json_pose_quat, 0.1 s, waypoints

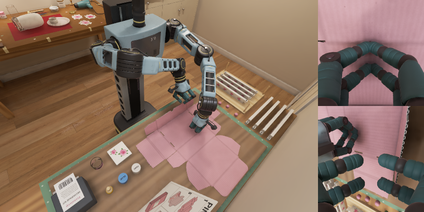R 429 32 121, 50 -1 -86, -86 1 -50, 16, tips 19 -16 109, 19 16 110, -19 16 109, -19 -16 109. L 557 16 25, 0 0 -100, -2 -100 0, 0, tips 19 3 129, 19 -6 129, -19 -4 129, -19 5 129. Base. Camera 741 -487 782, -45 45 -77, 65 76 6
{"right": {"position": [0.429, 0.032, 0.121], "rotation": [0.181, -0.677, 0.688, -0.186], "gripper": 0.016, "thumb": [0.019, -0.016, 0.109], "index": [0.019, 0.016, 0.110], "middle": [-0.019, 0.016, 0.109], "ring": [-0.019, -0.016, 0.109]}, "left": {"position": [0.557, 0.016, 0.025], "rotation": [0.000, 1.000, -0.008, 0.002], "gripper": 0.000, "thumb": [0.019, 0.003, 0.129], "index": [0.019, -0.006, 0.129], "middle": [-0.019, -0.004, 0.129], "ring": [-0.019, 0.005, 0.129]}, "base": [0.000, 0.000, 0.000]}

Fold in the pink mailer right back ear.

{"right": {"position": [0.444, 0.019, 0.131], "rotation": [0.185, -0.711, 0.655, -0.178], "gripper": 0.024, "thumb": [0.019, -0.022, 0.109], "index": [0.019, 0.022, 0.110], "middle": [-0.019, 0.022, 0.109], "ring": [-0.019, -0.022, 0.109]}, "left": {"position": [0.560, 0.017, 0.011], "rotation": [0.005, 1.000, -0.003, -0.003], "thumb": [0.019, -0.023, 0.112], "index": [0.019, 0.032, 0.100], "middle": [-0.019, 0.032, 0.099], "ring": [-0.019, -0.032, 0.100]}}
